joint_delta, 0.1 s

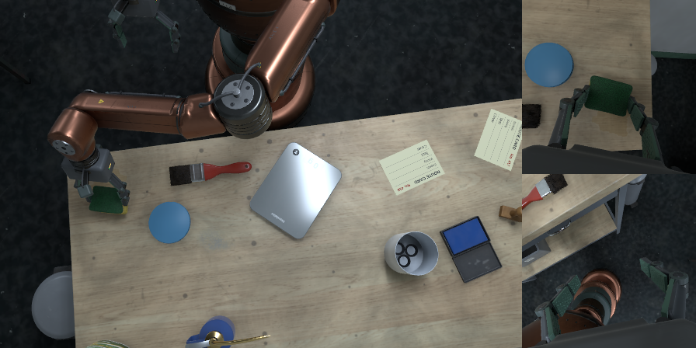R joints 115 59 -95 130 -87 62 -116, 390 -58 119, 24 14 -96, 51 -86 0, 126. L joints 94 33 -87 77 76 -79 97, 766 89 60, 32 19 -93, 51 -86 0, 80. Torso joints 385. Camera 644 500 1159, -14 -12 -98, -60 80 -1

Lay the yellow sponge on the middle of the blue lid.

R500500500500499500501500 L493600499602499502503499
